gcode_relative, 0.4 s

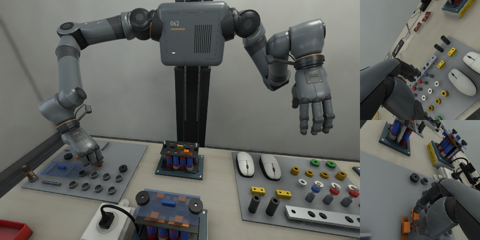R 509 -318 767, 0 -1 -100, 53 85 0, 3, tips 17 31 123, 25 59 124, 6 44 70, -13 40 62. L 438 346 946, -13 27 -96, -98 11 16, 96, tips 17 13 122, 29 -106 123, 6 -107 125, -18 -107 121. Base. Camera 885 38 1190, -85 -10 -52, -11 99 -2

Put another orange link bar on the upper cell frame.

T1 G91 G1 X-0.3 Y10.6 Z23.5 A0.0 B0.0 C0.5 S0.0
T1 M100 (middle) 0.0 0.1 -2.6
T1 M100 (ring) -0.1 1.0 -1.6
